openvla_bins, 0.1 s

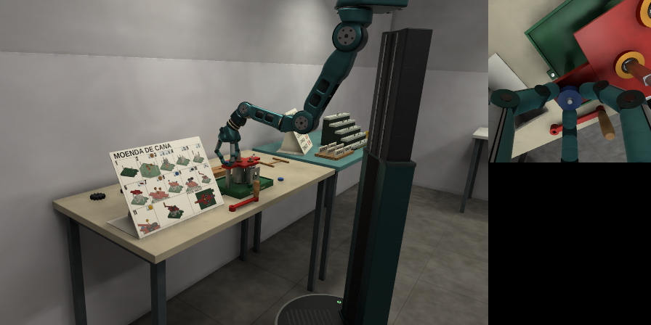R -68 -5 1613, -5 96 26, 98 9 -15, 28, tips 0 -23 152, 19 11 152, -18 11 152. Base. Camera 576, 4 -96 -27

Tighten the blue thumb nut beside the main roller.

128 128 128 129 89 117 58 128 125 129 130 130 128 126 129 128 128 128 128
